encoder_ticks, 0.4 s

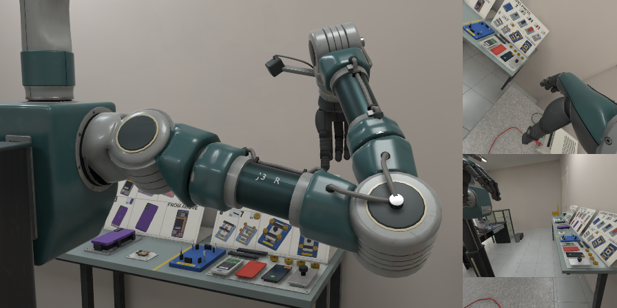R joints -38 73 82 127 90 -98 21, 332 -395 425, 0 0 -100, 100 0 0, 96, tips 15 -12 123, 21 106 124, 4 106 125, -13 107 122, -28 104 102. Torso joints 851. Base. Camera -541 -494 561, 94 31 -14, 32 -95 0
1617,2884,2982,3497,3077,935,2287,96,15,-12,123,21,106,124,4,106,125,-13,107,122,-28,104,102,851,0,0,2048

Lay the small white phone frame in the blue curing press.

1617,2884,2981,3495,3076,935,2286,96,15,-12,123,21,106,124,4,106,125,-13,107,122,-28,104,102,851,72,44,2024
